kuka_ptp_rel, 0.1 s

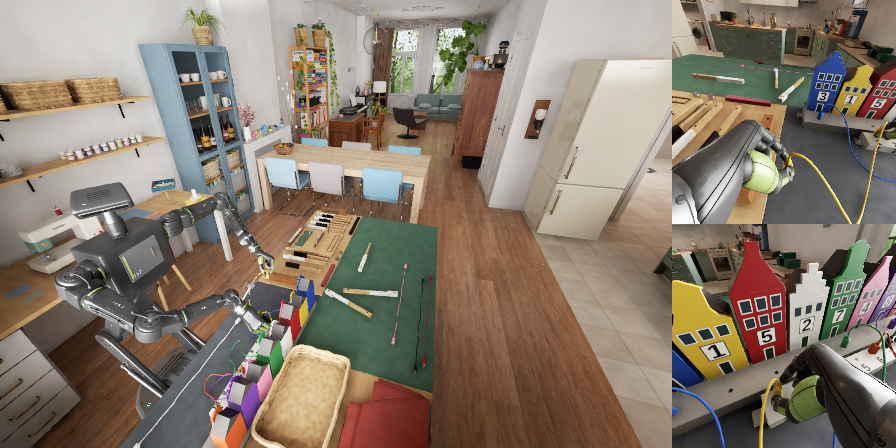R joints 66 3 -91 66 17 -66 136, 627 73 51, 39 46 -80, 76 -65 -1, 10, tips 15 29 124, 15 64 125, 6 43 74, -10 41 66, -21 39 60. L joints 85 84 -115 114 26 -19 113, 467 330 100, 26 -58 -77, -91 -42 1, 0, tips 15 -37 123, 16 -60 125, 7 -45 63, -10 -43 56, -22 -42 51. Torso joints 437. Base. Camera 1186 -653 1077, -27 82 -51, 95 31 -2

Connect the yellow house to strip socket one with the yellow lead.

R: PTP_REL {A1 0.28, A2 0.03, A3 0.27, A4 0.25, A5 0.27, A6 -0.33, A7 -0.31}
R: GRIP(9.5)
L: GRIP(0.0)
